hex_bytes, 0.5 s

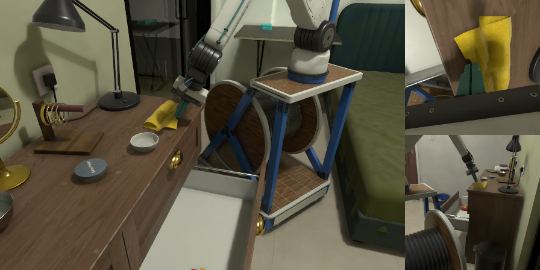R -85 442 880, -42 90 10, -88 -44 19, 1. Camera 912, 0 52 86, 100 0 0

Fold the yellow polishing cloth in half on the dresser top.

83A88C79C3DD77F8B3FFF
